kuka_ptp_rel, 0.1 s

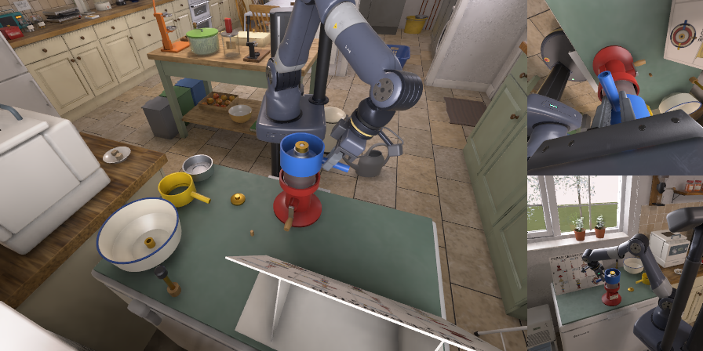R joints -27 42 69 -18 87 136, 502 146 230, -11 -41 -90, 97 -26 0, 17. Torso joints 580. Base. Camera 991 58 645, -71 -12 -69, -12 99 -5

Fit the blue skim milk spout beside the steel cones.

PTP_REL {A1 0.09, A2 0.84, A3 0.72, A4 -0.08, A5 -1.51, A6 0.42}
GRIP(0.5)
